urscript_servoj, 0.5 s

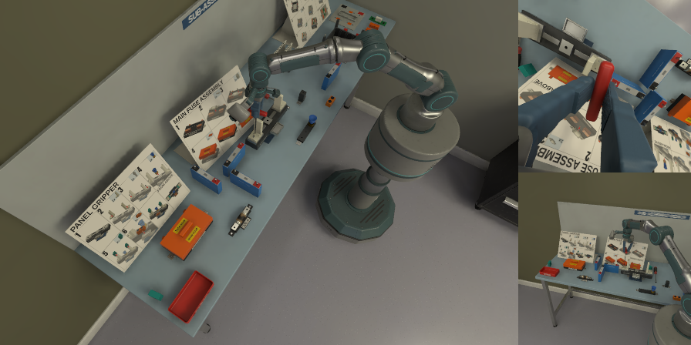R joints -54 54 51 0 75 25, 463 586 281, 0 0 -100, -47 88 0, 17. Torso joints 306. Base. Camera -131 1174 1334, 32 -35 -88, -66 -75 6
servoj([-0.9338, 0.9361, 0.8950, 0.0029, 1.3075, 0.4386])
rq_move(207)
set_torso([0.306])
set_base([0.000, 0.000, 0.0000])

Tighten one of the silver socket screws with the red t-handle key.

servoj([-0.9341, 0.9515, 0.8715, 0.0065, 1.3113, 0.2775])
rq_move(255)
set_base([0.000, 0.000, -0.0001])
